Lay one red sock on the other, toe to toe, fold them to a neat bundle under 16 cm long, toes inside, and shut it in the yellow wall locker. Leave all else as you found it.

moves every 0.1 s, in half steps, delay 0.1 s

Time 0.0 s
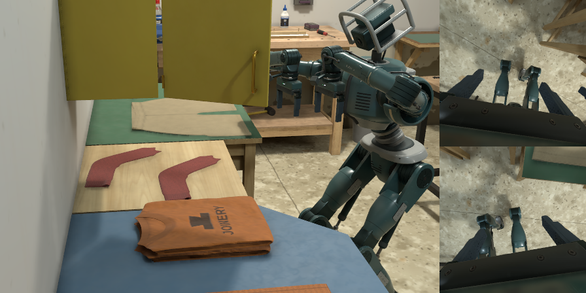C521 R569674798500600500455500590110e547638867 L597657736500600500455500589110e641618676

hold
L496500501
L484504499501500504500
L461508497500502510500
L434514496501504516500e474520505
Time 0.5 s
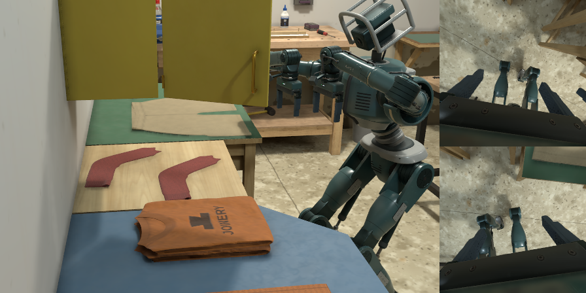C521 R569674798500600500455500590110e547638867 L594657736498600500455499589110e640618677

L410518497500504522500e463532507
L389522493499506529500e457540510
L374526489496506533500e454546513
L365532485492506534500e452554515
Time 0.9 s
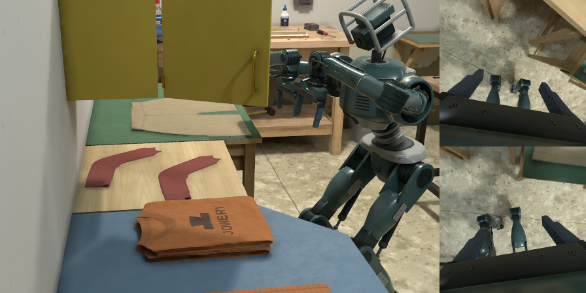C521 R569674798500600500455500590110e547638867 L574661735481598501460491591110e633624678

L360536482491506536500e451560520
L363540477486508535500e453562523
L371542474482508534500e458566524
L385544473481506530500e462568526
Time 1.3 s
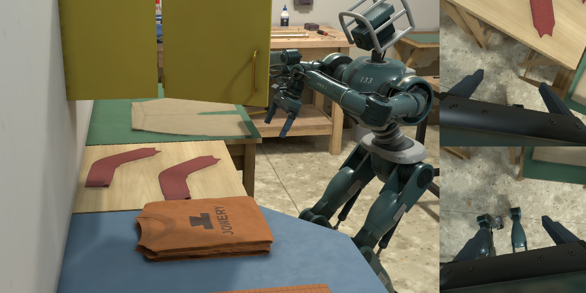C521 R569674798500600500455500590110e547638867 L546669732458591496467489594110e623636682

Re500498502 L401542474481504526500e470564526
L420542476480504522500e478556523
L437534479483504517500e483546519
L454526484486504513500e489540516
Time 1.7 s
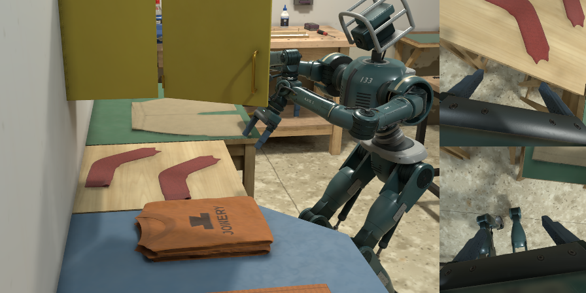C521 R569674798500600500455500590110e547637868 L526678727443581486471496596110e616649688

L471518489490502510500e492526512
L487510494e497510505
Le498506502
hold
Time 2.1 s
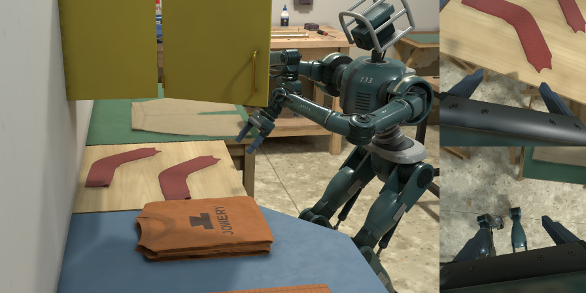C521 R569674798500600500455500590110e547637868 L521681725438577482473500596110e615654691

hold
hold
R498500500500502500500
R494500499502510502500
R484500499505526505500e501484496
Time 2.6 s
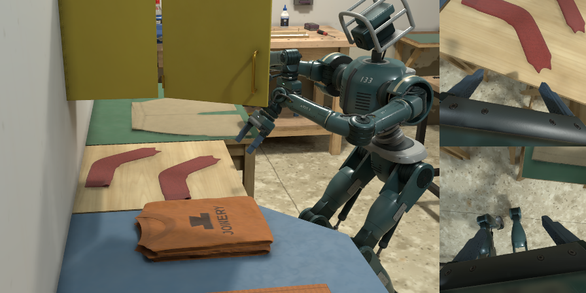C521 R568674798500600500457500590110e547637868 L521681725438577482473500596110e614655691

R469500498506544511500e504468497
R457498498507560517500e505456495
R445494502508572521500e507452495
R438492508507580525500e511446496
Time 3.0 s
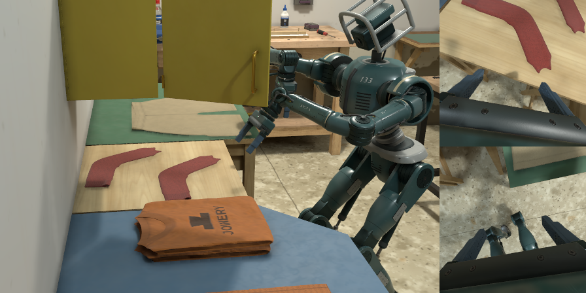C521 R561673798493599507490492599110e547632867 L521681725438577482473500596110e615655691

R433488513504582530500e516444497
R436486516502580530500e516446499
R442484517499570529500e516454501
R452486517499556525500e515462501
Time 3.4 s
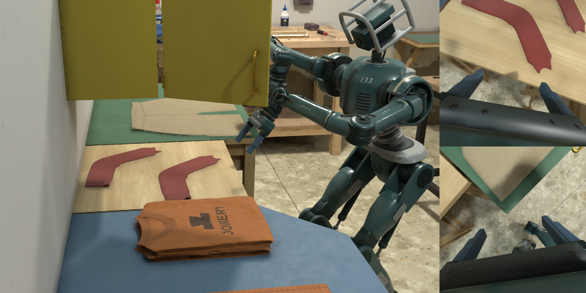C521 R548671801480596518548493587110e550621866 L521681725438577483473500596110e615655691

R466488513499536516500e511476502
R483494507500518508500e506486501
Re502496500
hold
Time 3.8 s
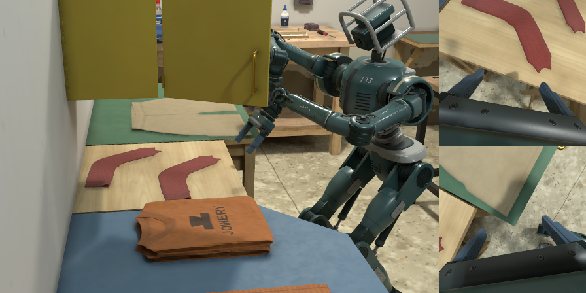C521 R542669804475594523567500574110e552615866 L521681725438577483473500596110e615655691

hold
B502501499
B508503497
B518506495
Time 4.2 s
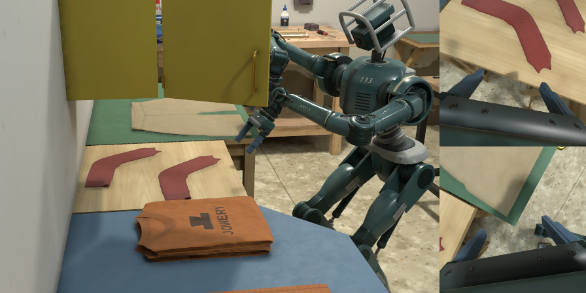C521 R542669804475594523567500574110e552615866 L521681725438577483473500596110e614655691

B529510492
B538513489
B546515486
B552517484
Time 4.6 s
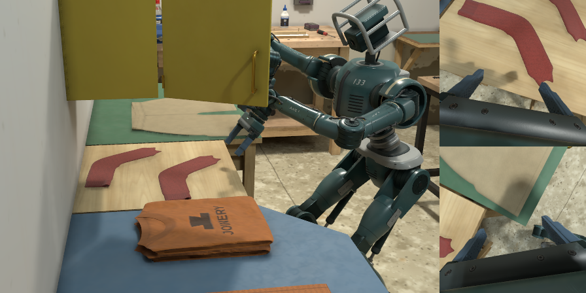C521 R533669797475594524569500572110e546615860 L509681719438577484475500597110e604655683

B558519483
B562521482
B565522481
B567522480
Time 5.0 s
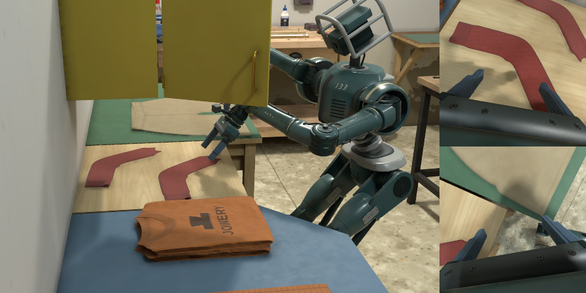C521 R514669785477594525573500569110e531615848 L487681708437577487480500598110e581655669

B567522480
B566522480
B562521481
B558519482
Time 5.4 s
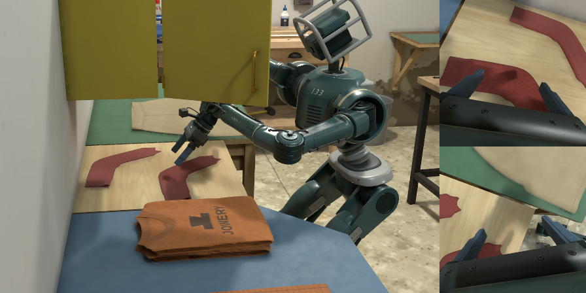C521 R492669773478594526577500564110e513615834 L461681698436577491486500599110e552655653

B552517484
B546515487
B538513489
B529510491
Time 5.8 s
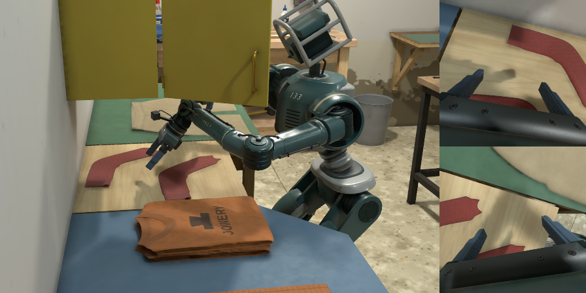C521 R475669764479594527579500561110e498615824 L440681691436577494490500600110e529655641

B519507494
B509503497
hold
hold
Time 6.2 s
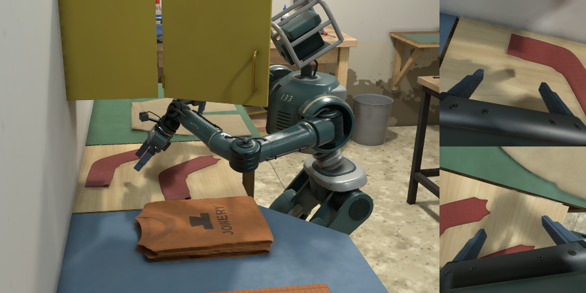C521 R470669761480594528580500560110e492615821 L434681689436577495492500600110e519655637

hold
hold
hold
R470518493500500500475 L470506493500500500475
R439538487500500500460 L441510487500500500460
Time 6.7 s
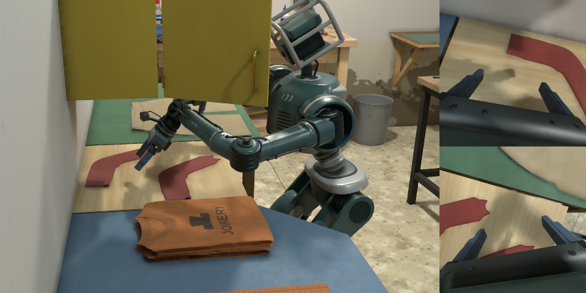C521 R470669762480594528580500560110e492615821 L434681689436577495492500600110e519655637

R426548484500498500460 L428516485500500500460
R432544486500498500460 L434516486500500500460
R439540487498500500460 L442516486500498500460
R441542489498500500460 L446518486498498500460
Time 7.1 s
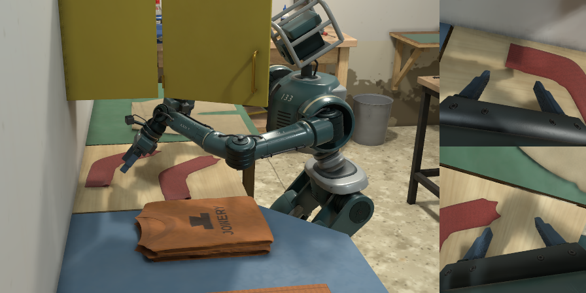C521 R457677759480594528580499560080e488620816 L421683686436577495492500600082e515655644

R449540489500498502461 L451518489498500500460
R457538490500498502465 L458518492500500502462
R466536492 L466520494500500502500
R473534495e493508487 L475522495
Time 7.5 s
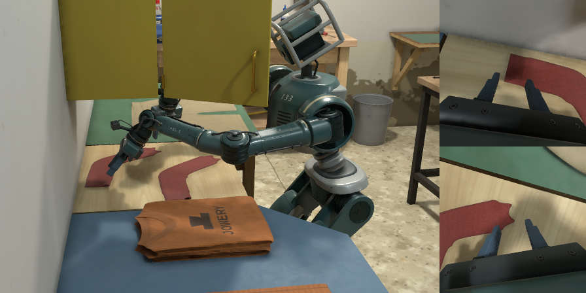C521 R446686757480594528580500560044e484624811 L411687684436577494491500600046e512655652

R481532495e494508489 L483522495
R487530496 L487524496
R491530498 L489526498
R492530500 L492528500
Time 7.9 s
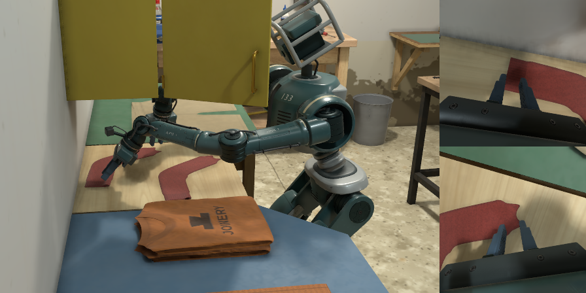C521 R441693756479594527580500561027e483627809 L406692683436576494491500600026e511656657

R494528499 L496528499
R498526500 L498528498
L498520500
hold
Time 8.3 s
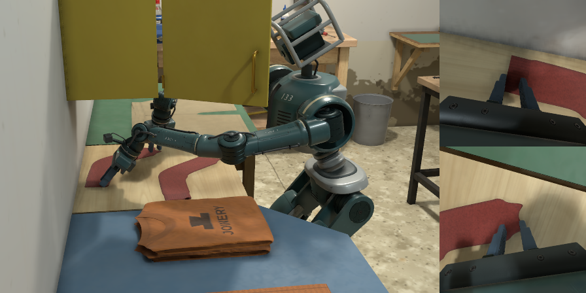C521 R440699756479594527580500561027e482630808 L405697683435576494491500600026e511658659

R498502498
hold
hold
R498506500
R498510500
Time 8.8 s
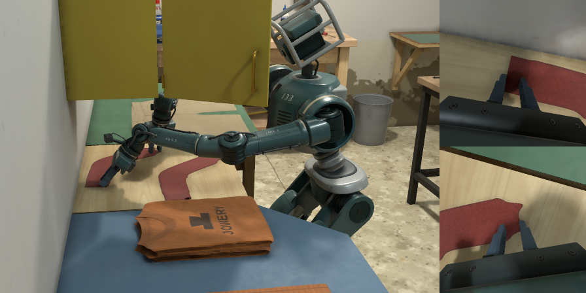C521 R440699756479594527580500561027e482630808 L405697683435576494491500600026e511658659

hold
hold
R495506497500500498490 L499510506501500496490
R491506494500500498490 L498506511501500496490
R488506492500500498490 L499504515500500498490
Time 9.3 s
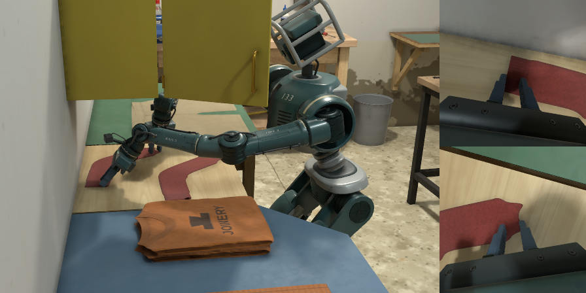C521 R440700756479594527580500561026e482630808 L405697683435576494491500600026e511658660

R491504494500500500491 L500504512
R493506495500500500492 L500506510
R498506498
R500506500502500500495 L500506500502500498491
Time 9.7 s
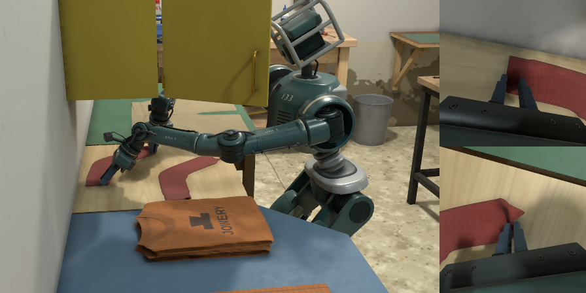C521 R438700755479594527580501561007e481631806 L405697686435576494491500600018e510658662

L500506500502500498492
L500506500500500498494
R500506502500500498500
L500506500500500500495
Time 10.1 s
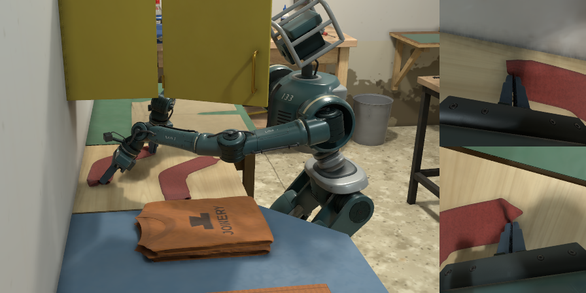C521 R438700755479594527580500560003e481630805 L404697686436576494491500600004e510658662

hold
hold
hold
R522482496500498500500 L524482489500498498500
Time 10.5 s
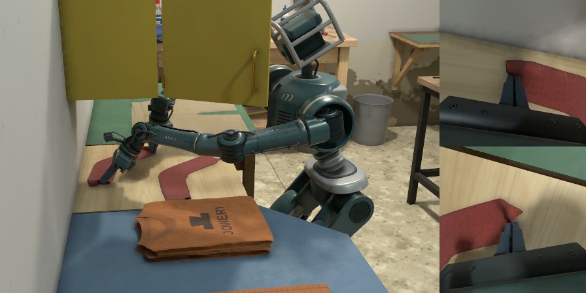C521 R438700755479594527580500560003e481631806 L404697686435576494491500600002e510658662

R545460491 L551458480500496498500e520490421
R559446487500496500500 L568446471500496500500e529486405
R563452486502496500500 L572450472502496500500e531486415
R564460486502496500500 L576458469502494500500
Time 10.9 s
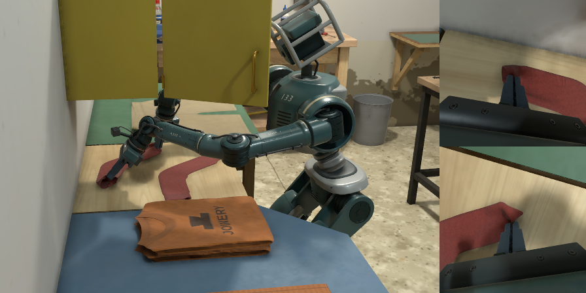C521 R446693753478594526578501562003e482627808 L413690683436576493489500599002e513657649

R570466483500494498500 L583462468500494498500
R576470480500494498500 L591468466500494498500
R581474478500494500500e506472489 L598472467500492500500
R581482476502494500500 L599480465500492500500
